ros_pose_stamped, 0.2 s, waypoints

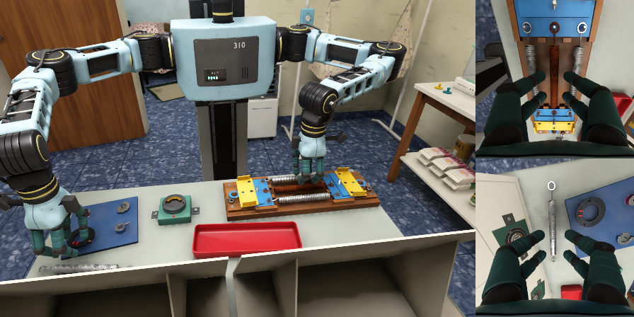R 558 -405 70, -1 1 -100, -98 19 1, 28, tips 18 -22 131, 19 22 131, -19 22 131, -19 -22 131. L 429 158 59, 0 -1 -100, 100 -7 0, 25, tips 19 20 131, 19 -21 131, -19 -21 131, -19 20 131. Base. Camera 997 -133 535, -81 15 -56, 19 98 -1
right_pose: {position: {x: 0.5583, y: -0.4047, z: 0.0704}, orientation: {x: -0.636, y: 0.772, z: 0.008, w: 0.002}}
right_gripper: {position: 0.0284}
right_thumb: {thumb_x: 0.0184, thumb_y: -0.0222, thumb_z: 0.1308}
right_index: {index_x: 0.0186, index_y: 0.0223, index_z: 0.1311}
right_middle: {middle_x: -0.0186, middle_y: 0.0221, middle_z: 0.1310}
right_ring: {ring_x: -0.0186, ring_y: -0.0221, ring_z: 0.1311}
left_pose: {position: {x: 0.4287, y: 0.1579, z: 0.0591}, orientation: {x: 0.730, y: 0.683, z: -0.004, w: 0.001}}
left_gripper: {position: 0.0252}
left_thumb: {thumb_x: 0.0187, thumb_y: 0.0205, thumb_z: 0.1310}
left_index: {index_x: 0.0186, index_y: -0.0209, index_z: 0.1312}
left_middle: {middle_x: -0.0186, middle_y: -0.0208, middle_z: 0.1311}
left_ring: {ring_x: -0.0186, ring_y: 0.0203, ring_z: 0.1312}
base: {forward: 0.0000, left: 0.0000, turn_left: 0.000}

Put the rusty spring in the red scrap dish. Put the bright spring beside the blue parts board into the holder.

right_pose: {position: {x: 0.5593, y: -0.4087, z: 0.0349}, orientation: {x: -0.635, y: 0.772, z: 0.001, w: 0.000}}
right_gripper: {position: 0.0282}
right_thumb: {thumb_x: 0.0184, thumb_y: -0.0219, thumb_z: 0.1309}
right_index: {index_x: 0.0186, index_y: 0.0215, index_z: 0.1308}
right_middle: {middle_x: -0.0186, middle_y: 0.0223, middle_z: 0.1310}
right_ring: {ring_x: -0.0186, ring_y: -0.0212, ring_z: 0.1308}
left_pose: {position: {x: 0.4284, y: 0.1554, z: 0.0490}, orientation: {x: 0.730, y: 0.683, z: 0.000, w: -0.003}}
left_gripper: {position: 0.0249}
left_thumb: {thumb_x: 0.0187, thumb_y: 0.0199, thumb_z: 0.1312}
left_index: {index_x: 0.0186, index_y: -0.0208, index_z: 0.1313}
left_middle: {middle_x: -0.0186, middle_y: -0.0208, middle_z: 0.1312}
left_ring: {ring_x: -0.0186, ring_y: 0.0209, ring_z: 0.1314}
base: {forward: -0.0001, left: -0.0001, turn_left: 0.000}
